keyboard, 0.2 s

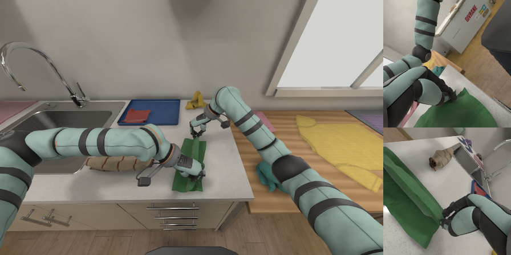R 28 400 379, 6 100 0, -99 6 12, 0, tips 15 41 101, 20 49 105, 4 39 102. L 10 399 187, 14 99 5, -98 14 13, 0, tips 10 -42 102, 17 -33 102, 4 -45 106. Base. Head 0 35. Camera 1365, 0 68 73, 100 0 0

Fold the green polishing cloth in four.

R> d5 f8 j2 L> d4 f8 j2
